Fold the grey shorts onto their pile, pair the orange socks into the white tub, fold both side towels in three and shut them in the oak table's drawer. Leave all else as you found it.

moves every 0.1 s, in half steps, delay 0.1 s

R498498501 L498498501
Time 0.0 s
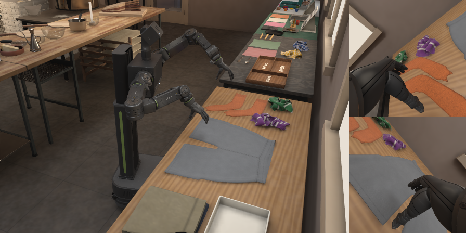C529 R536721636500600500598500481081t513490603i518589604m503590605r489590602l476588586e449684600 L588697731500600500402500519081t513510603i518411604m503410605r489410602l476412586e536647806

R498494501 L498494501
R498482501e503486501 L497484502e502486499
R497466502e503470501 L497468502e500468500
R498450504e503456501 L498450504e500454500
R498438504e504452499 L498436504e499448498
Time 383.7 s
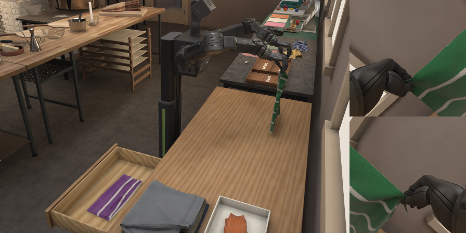C529 R649645642544588484583453470000t514535606i519543606m504540604r489538602l477540592e546604618 L674645695540588477423547544000t513469603i518461605m504465604r490461603l476460591e633624792

R497468502e506464498 L496468501e502464499
hold
R497496499
L498500501
hold
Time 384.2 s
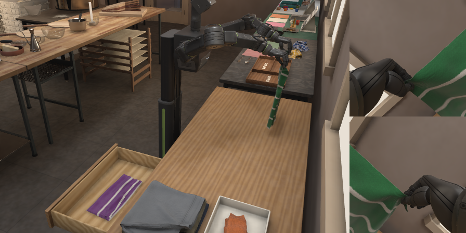C529 R649641642544588484583453470000t514535606i519543606m504540604r489538602l477540592e546597618 L673640695540588477423547544000t513469603i518461605m504465604r490461603l476460591e633617792

hold
hold
hold
hold
hold
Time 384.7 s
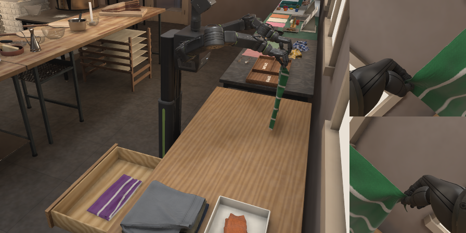C529 R649641642544588484583453470000t514535606i519543606m504540604r489538602l477540592e546597618 L673640695540588477423547544000t513469603i518461605m504465604r490461603l476460591e633617792

hold
hold
hold
hold
hold
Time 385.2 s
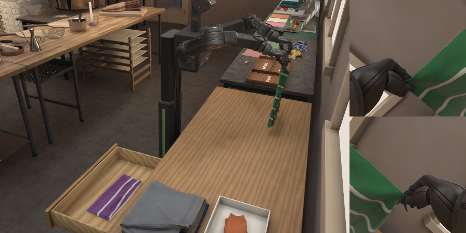C529 R649641642544588484583453470000t514535606i519543606m504540604r489538602l477540592e546597618 L673640695540588477423547544000t513469603i518461605m504465604r490461603l476460591e633617792

hold
hold
hold
hold
hold
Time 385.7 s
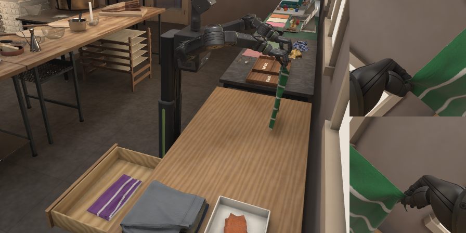C529 R649641642544588484583453470000t514535606i519543606m504540604r489538602l477540592e546597618 L673640695540588477423547544000t513469603i518461605m504465604r490461603l476460591e633617792

hold
hold
hold
hold
hold
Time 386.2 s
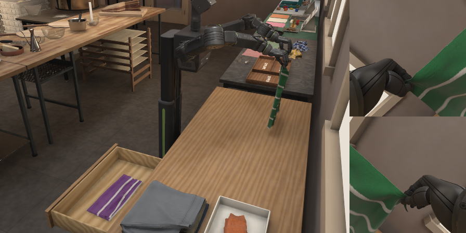C529 R649641642544588484583453470000t514535606i519543606m504540604r489538602l477540592e546597618 L673640695540588477423547544000t513469603i518461605m504465604r490461603l476460591e633617792

hold
hold
hold
hold
hold
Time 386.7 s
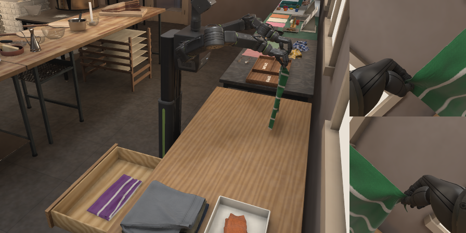C529 R649641642544588484583453470000t514535606i519543606m504540604r489538602l477540592e546597618 L673640695540588477423547544000t513469603i518461605m504465604r490461603l476460591e633617792

hold
hold
hold
hold
hold
hold
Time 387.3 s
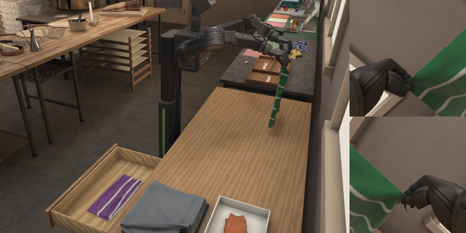C529 R649641642544588484583453470000t514535606i519543606m504540604r489538602l477540592e546597618 L673640695540588477423547544000t513469603i518461605m504465604r490461603l476460591e633617792

hold
hold
R500498500494508502500 L500498500
R501500502489516505500 L501500502499498498500
R503500501485520506500 L503500501499496498500
R503500501483522507500 L503502501500494500500
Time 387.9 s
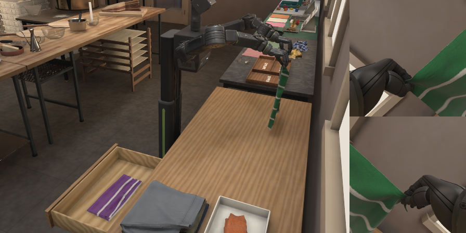C529 R649641642541588478582454467000t514535606i519543606m504540604r489538602l477540592e548596619 L674640695541588477423547543000t513469603i518461605m504465604r490461603l476460591e633617792

R503500501483522507500 L503500501
R503500501484524509500 L502500499500496500500
R503500501484522509500 L503500501499496498500
R503500501482522510500e539484546 L503500501499494498500
R503500501481522508500 L503500501
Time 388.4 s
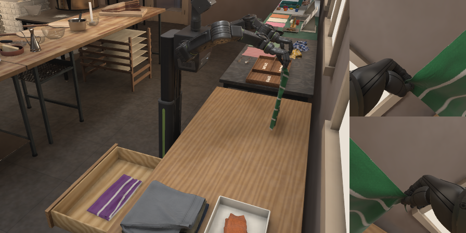C529 R650641641531587461579454459000t514535606i519543606m504540604r489538602l477540592e555593627 L675641695542588478422547541000t513469603i518461605m504465604r490461603l476460591e634617791

R503500501483522507500e537480554 L502500499500496500500
R502500499483522507500e536476560 L502498499500496500500
R502500499485522506500e533474565 L502500499500496500500
R500500500489516505500 L500500500500496500500
hold
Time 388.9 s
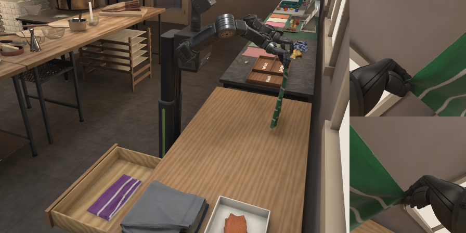C529 R651641640518582446574453453000t514535606i519543606m504540604r489538602l477540592e562588638 L676641695542588479420547538000t513469603i518461605m504465604r490461603l476460591e634617789

hold
hold
hold
hold
R497498499
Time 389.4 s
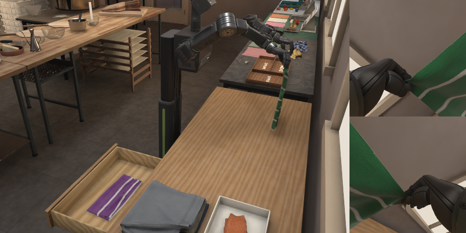C529 R651641640516582445574453452000t514535606i519543606m504540604r489538602l477540592e564587641 L676641695543588480420547537000t513469603i518461605m504465604r490461603l476460591e634617789

R496498498
hold
hold
hold
hold
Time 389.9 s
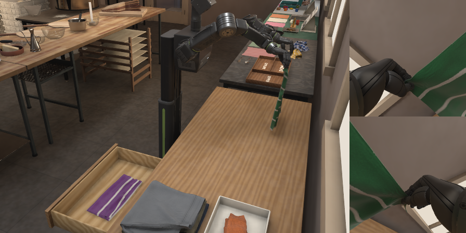C529 R651641640516582445574453452000t514535606i519543606m504540604r489538602l477540592e564587641 L676641695543588480420547537000t513469603i518461605m504465604r490461603l476460591e634617789

hold
hold
hold
hold
hold
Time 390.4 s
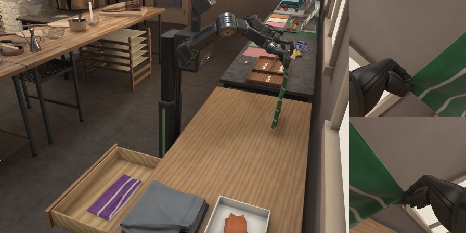C529 R651641640516582445574453452000t514535606i519543606m504540604r489538602l477540592e564587641 L676641695543588480420547537000t513469603i518461605m504465604r490461603l476460591e634617789

hold
R507502495 L507500495
R516504491499498498500 L516504491499500498500
R524506489 L524506489
R525506487498498497500 L525506487499500496500
R525506487 L525506487
R523506487499498496500e516514506 L523506487
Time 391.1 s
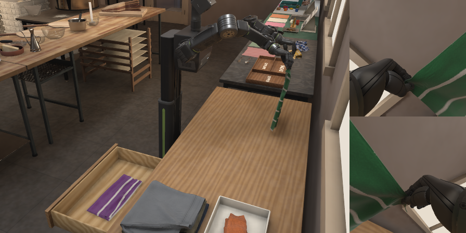C529 R655642638517582445574452453000t514535606i519543606m504540604r489538602l477540592e566589641 L680642693543588479420548537000t513469603i518461605m504465604r490461603l476460591e635618787

R523506487 L524506489499500498500
R524506489501498497500 L523506487498500497500e504502481
R524506489501498497500 L525506487
R525506487499498496500e517528493 L525506487
R525508487e519534489 L525506487499500498500
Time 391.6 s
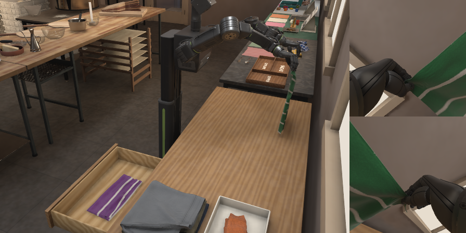C529 R661644636519581445574451453000t514535606i519543606m504540604r489538602l477540592e569592642 L686644690545587479421550537000t513469603i518461605m504465604r490461603l476460591e635619784

R525508487498498497500e518536488 L523506487
R523506487e518534490 L523506487499500496500
R523506487499498496500e516532491 L524506489
R524506489e515532494 L524506489
R524506489501498497500e517534496 L525506487498500497500
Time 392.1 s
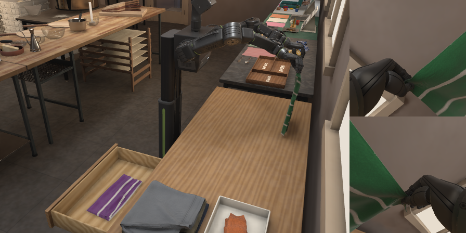C529 R667646633522580445573449455000t514535606i519543606m504540604r489538602l477540592e572598640 L692646687546586479422551537000t513469603i518461605m504465604r490461603l476460591e636620780

R525508487499498498500e515534497 L525506487
R525506487498496497500e516532499 L525506487
R525506487e516534499 L523504487
R522506490499498496500e516534499 L521506488498500497500
R513504491 L514502493
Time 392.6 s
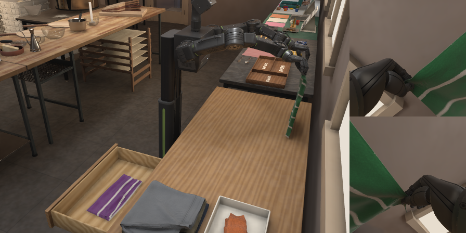C529 R673648630524580445573448456000t514535606i519543606m504540604r489538602l477540592e575605639 L698648684547585478423552536000t513469603i518461605m504465604r490461603l476460591e637622776

hold
hold
hold
hold
hold
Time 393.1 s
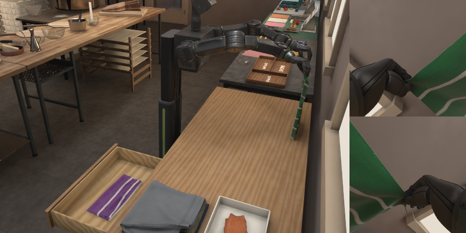C529 R675648629525579445573447457000t514535606i519543606m504540604r489538602l477540592e576607638 L701648683548585477423553536000t513469603i518461605m504465604r490461603l476460591e637623774

hold
hold
hold
R491510504503498501500 L492510503502500503500
R486520505508496502500 L486522505503500505500
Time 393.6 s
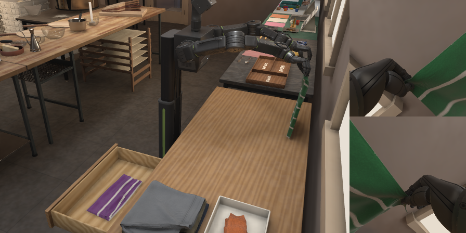C529 R675648629525579445573447457000t514535606i519543606m504540604r489538602l477540592e576607638 L701648683548585477423553536000t513469603i518461605m504465604r490461603l476460591e637623774

R483530507511496502500 L483532507505500507500
R482532505512496504500 L483532507505500507500
R480534506512494504500 L483532507505498507500
R480532506511494502500 L481534508503498508500
R475532510508496502500 L475534510
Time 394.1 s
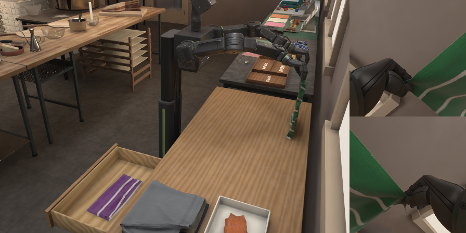C529 R673654630525584451575451455000t514535606i519543606m504540604r489538602l477540592e574609635 L698654685544587480421549537000t513469603i518461605m504465604r490461603l476460591e637625775

R470532513 L470534513502500503500
R466532514502500503500e494504492 L465532517502500503500
R465534517e495502493 L464534518e500510517
R464534515 L465534517e500512514
R464534515501500502500 L465534517501500502500e500512514
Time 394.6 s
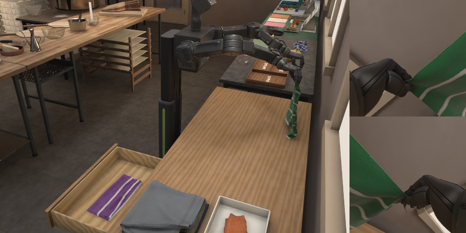C529 R667662633525586455576454455000t514535606i519543606m504540604r489538602l477540592e572610631 L692662687542589481419546537000t513469603i518461605m504465604r490461603l476460591e637628779

R464534515502500503500 L464534515e500516514
R464534515 L464532515501500504500e499512513
R464534515 L464534515
R464534515501502502500 L464534515
R464532515502500503500 L465534517501500502500
